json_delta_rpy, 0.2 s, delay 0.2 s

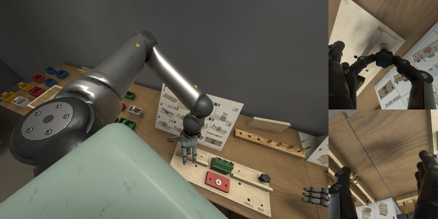R 518 -432 121, 0 0 -100, 0 100 0, 126, tips 0 -75 145, 23 74 147, 0 74 147, -23 74 147. L 364 130 100, 0 0 -100, 65 76 0, 29, tips 0 26 144, 23 -78 145, 0 -21 146, -23 -78 145. Base. Head 42 53. Camera 111 48 731, 45 40 -80, 67 -75 0

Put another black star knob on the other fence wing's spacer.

{"left": {"position": {"x": -0.1, "y": 0.3, "z": -4.2}, "grip": 0.12}}
